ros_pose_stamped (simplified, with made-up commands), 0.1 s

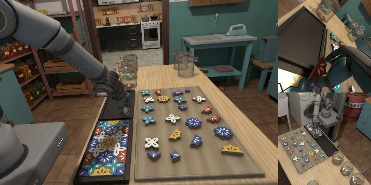R 396 278 840, 1 1 -100, 36 93 1, 27, tips 13 13 104, 13 67 105, 5 38 53. Base. Camera 492 -325 1223, -4 90 -44, 100 1 -8
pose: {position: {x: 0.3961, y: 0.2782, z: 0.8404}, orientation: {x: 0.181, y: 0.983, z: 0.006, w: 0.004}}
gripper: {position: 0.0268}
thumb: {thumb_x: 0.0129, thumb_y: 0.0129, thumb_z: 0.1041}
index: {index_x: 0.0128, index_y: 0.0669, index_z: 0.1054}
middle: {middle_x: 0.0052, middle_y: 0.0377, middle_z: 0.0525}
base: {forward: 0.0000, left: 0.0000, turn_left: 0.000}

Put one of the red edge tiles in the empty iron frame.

pose: {position: {x: 0.3478, y: 0.3183, z: 0.8369}, orientation: {x: 0.099, y: 0.995, z: 0.008, w: -0.001}}
gripper: {position: 0.0114}
thumb: {thumb_x: 0.0137, thumb_y: 0.0243, thumb_z: 0.1024}
index: {index_x: 0.0137, index_y: 0.0549, index_z: 0.1034}
middle: {middle_x: 0.0052, middle_y: 0.0372, middle_z: 0.0532}
